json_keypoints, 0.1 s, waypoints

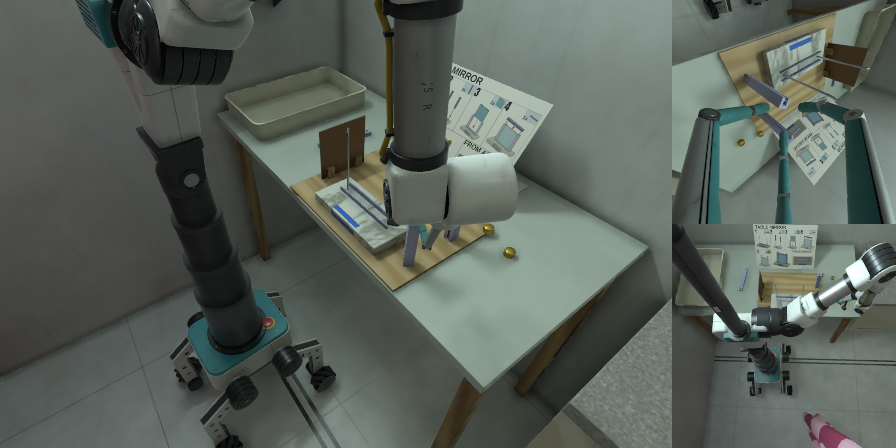R 314 -436 1051, 44 54 -72, 58 43 69, 50, tips 0 -31 200, 27 16 199, -27 15 200. Base. Camera -144 -768 1530, 43 58 -69, 79 -61 -2
{"arm": {"points": [261.0, -500.4, 1136.4, 294.1, -450.8, 1026.6, 334.7, -420.5, 1074.7], "thumb": [0.0, -31.5, 199.6], "index": [27.1, 15.6, 199.5], "middle": [-27.2, 15.3, 199.6]}, "base": [0.0, 0.0, 0.000]}

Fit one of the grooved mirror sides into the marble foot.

{"arm": {"points": [278.5, -475.8, 1148.3, 308.7, -454.9, 1028.8, 329.2, -398.2, 1064.5], "thumb": [0.0, -31.6, 199.5], "index": [26.3, 15.5, 199.4], "middle": [-26.8, 15.4, 199.7]}}
